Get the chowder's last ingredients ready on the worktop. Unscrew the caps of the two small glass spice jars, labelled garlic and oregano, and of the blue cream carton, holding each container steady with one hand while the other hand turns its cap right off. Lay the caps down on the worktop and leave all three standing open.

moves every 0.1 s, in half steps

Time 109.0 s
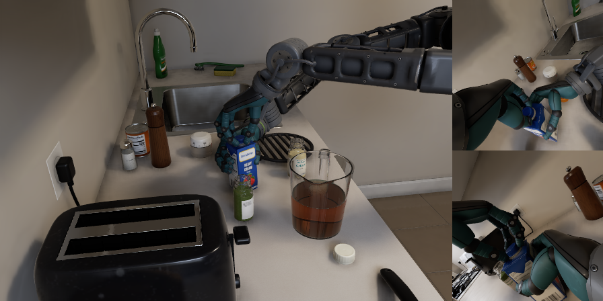C527 R505611453511527404401500488044t514510624i523569625m505571624r488574621e591577558 L508598454500600500592500461025t510461624i523428625m504412625r488445621e612550406

hold
hold
L501504506500484500500
L503504507500468500500
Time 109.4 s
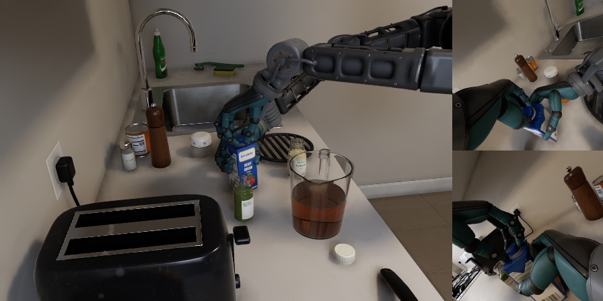C527 R505611453511527404401500488044t514510624i522569625m505571624r488574621e591577558 L508598454500600500594500466025t509460624i524428625m504412625r488445621e612550406

L503504509500460500500
R508520503 L503504507500458500500
L501504508500458500500
Rt498531495i498479494 L501504506500460500500e494478521
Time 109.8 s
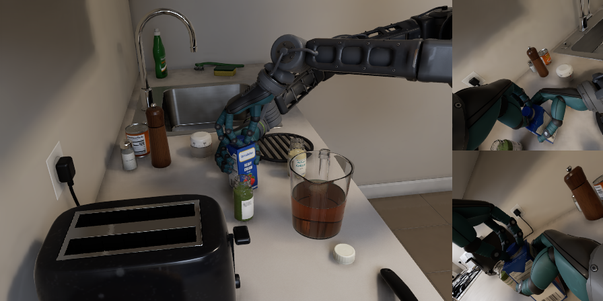C527 R505611453512527404401499488044t514511624i522569625m505571624r488574621e591577558 L508598455500600500600500494023t505459623i524429625m504412625r488445621e612546408

L501504504500474500500
hold
hold
hold
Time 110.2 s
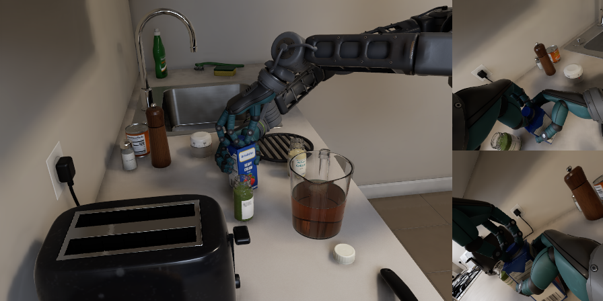C527 R505611453512527404401499488044t514511624i522569626m505571624r488574621e591577558 L508599455500600500600500505022t503458623i524429625m504412625r488445621e611544410

L497504504500488500500t512501501i499499500m502505500r502512489
L495504503500478500500r503520461
L497504506500482500500m502505500r502512447
Lm501505500
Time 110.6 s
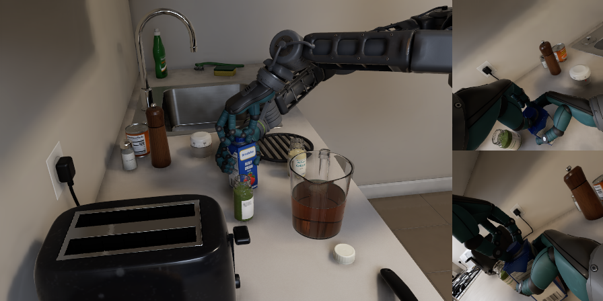C527 R505611454512527404401500488042t514511624i522567625m505570624r488573621e591577558 L507598455500600500599500514026t508463625i524428625m506416625r490464594e610543412

Rt497531494i499482494 Lt506498500i500499500m500505500
Lm500505500
R506518501 Lm500504500
Lt506502501i500495502m500507498
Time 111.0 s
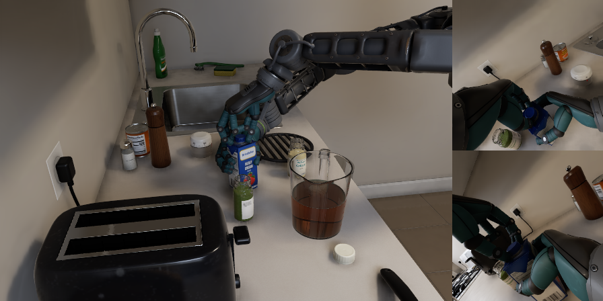C527 R505611454512527404401500488042t514511624i523566625m505570624r488573621e591577558 L507598455500600500599500515024t509464625i523427625m506423625r490460566e610543412

Lt503517502i497484502m499517488
Lt505528502i496478501m499529470
Lt502534499i493475497m500525461
Rt498532494i498485495 Lt501529497i495485497m501519461
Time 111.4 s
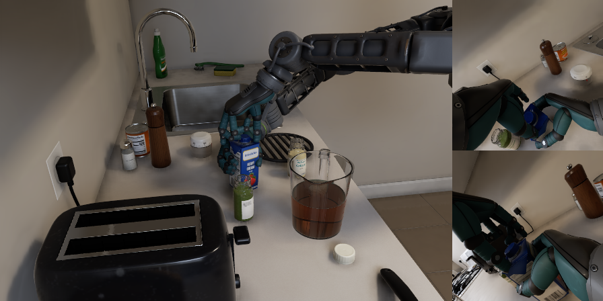C527 R506612453512527404401500488041t513511624i523565625m505569624r488573621e591577558 L507599456500600500599500515048t513490627i519404627m505450599r490460566e610544412

Lt502522496i496491497
hold
Lm500501497
hold
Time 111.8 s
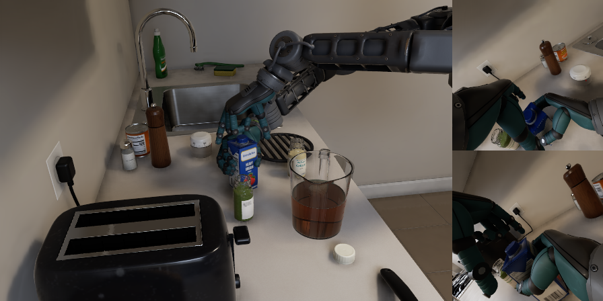C527 R506612453512527404401501488040t514511624i522565625m505569624r488573621e591577558 L507599456500600500599500515071t515511623i515395624m506456575r490460566e610543412

R501514506 Lm500500499
hold
R501516506
hold
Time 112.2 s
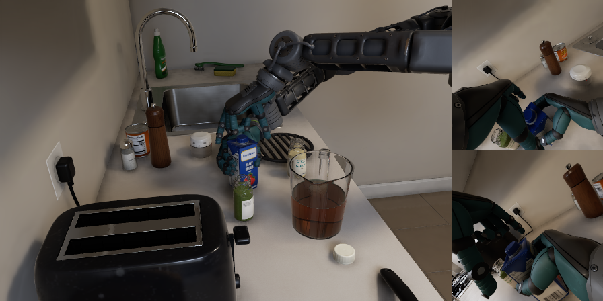C527 R506612453512527404401500488040t514511624i522565625m505569624r488573621e591577558 L507599456500600500599500515071t515512623i515395624m506456574r490460566e610543412

hold
hold
hold
hold
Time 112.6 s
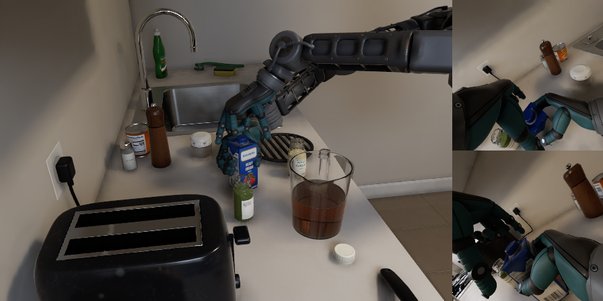C527 R506612453512527404401500488040t514511624i522565625m505569624r488573621e591578558 L507599456500600500599500515071t515512623i515395624m506456574r490460566e610543412

hold
hold
Rt496531495
hold
hold
hold
hold
hold
hold
hold
hold
hold
Rt495531494
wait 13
Rt494531494r501494499
hold
hold
hold
hold
hold
hold
hold
hold
hold
R501516506502500502500t495523497i499489497m500494498r500496499 L502500500500514500500t500490502i500510502
Rt498508499i499496499m500498499r500498500 L502500500500528500500t500483502i500518502
